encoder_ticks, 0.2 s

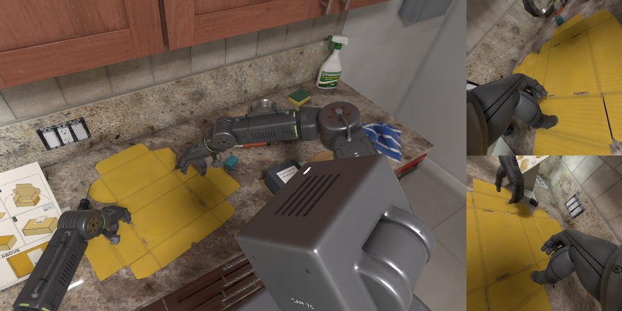R joints 96 37 -112 87 92 -36 8, 601 -111 134, -2 -1 -100, 73 68 -2, 44, tips 13 12 105, 18 69 106, 3 70 105, -10 70 102, -23 71 92. L joints 58 41 -68 85 74 -51 -12, 585 147 56, 0 0 -100, -66 75 0, 44, tips 13 -13 105, 18 -69 106, 3 -70 105, -10 -70 102, -23 -71 92. Torso joints 837. Base. Camera 43 165 868, 55 -42 -73, -57 -82 4
3141,2469,775,3037,3092,1636,2135,44,13,12,105,18,69,106,3,70,105,-10,70,102,-23,71,92,2706,2517,1273,3010,2889,1469,1909,44,13,-13,105,18,-69,106,3,-70,105,-10,-70,102,-23,-71,92,837,0,0,2048

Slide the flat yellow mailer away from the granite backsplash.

2967,2448,901,2836,3308,1595,1624,46,13,10,105,18,69,105,3,68,105,-10,69,102,-23,71,92,2692,2492,1270,2962,2891,1493,1877,46,13,-10,105,18,-69,105,3,-68,105,-10,-70,102,-23,-71,92,837,0,0,2048
